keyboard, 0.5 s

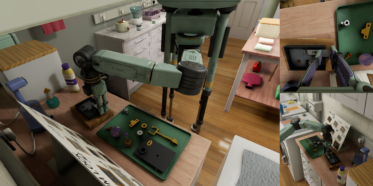R -199 485 534, 1 100 1, 71 0 -71, 23. Base. Camera 549, -3 61 79, 100 6 0

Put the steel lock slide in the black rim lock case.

> f8 x8
